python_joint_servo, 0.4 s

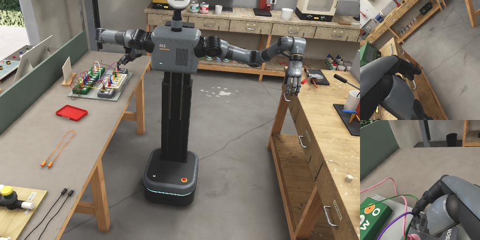R joints -35 82 -121 104 -28 -79 -40, -327 -501 88, 29 -69 -66, -96 -22 -18, 0, tips 17 35 124, 24 55 126, 6 44 74, -13 40 66. L joints -30 65 65 106 86 -92 -12, 332 635 358, 0 0 -100, -100 0 0, 96, tips 17 13 122, 29 -106 123, 6 -107 125, -18 -107 121. Torso joints 755. Base. Camera 1765 230 1057, -82 -9 -56, -14 99 5
right.servo_j([-0.615, 1.426, -2.112, 1.816, -0.488, -1.371, -0.706])
right.gripper.move(0.000)
right.move_thumb(0.017, 0.035, 0.124)
right.move_index(0.024, 0.055, 0.126)
right.move_middle(0.006, 0.044, 0.074)
right.move_ring(-0.013, 0.040, 0.066)
left.servo_j([-0.525, 1.127, 1.142, 1.854, 1.507, -1.600, -0.216])
left.gripper.move(0.096)
left.move_thumb(0.017, 0.013, 0.122)
left.move_index(0.029, -0.106, 0.123)
left.move_middle(0.006, -0.107, 0.125)
left.move_ring(-0.018, -0.107, 0.121)
torso.move(0.755)
base.move(0.000, 0.000, 0.000)

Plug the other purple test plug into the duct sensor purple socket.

right.servo_j([-0.608, 1.404, -2.101, 1.788, -0.472, -1.355, -0.713])
right.move_thumb(0.018, 0.051, 0.119)
right.move_index(0.023, 0.037, 0.119)
right.move_middle(0.006, 0.044, 0.071)
right.move_ring(-0.013, 0.040, 0.063)
left.servo_j([-0.526, 1.124, 1.148, 1.863, 1.508, -1.603, -0.212])
